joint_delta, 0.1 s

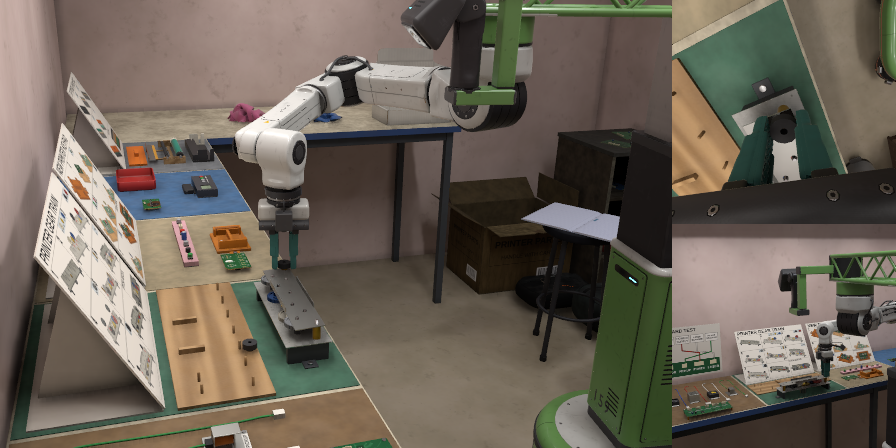R joints 63 89 -106 115 -98 76 147, 700 -44 82, 0 0 -100, -100 7 0, 25. Torso joints 458. Base. Camera 806 1259 626, -15 -93 -34, -99 15 2

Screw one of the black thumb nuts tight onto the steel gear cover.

R501496504500499505589515 B500500500
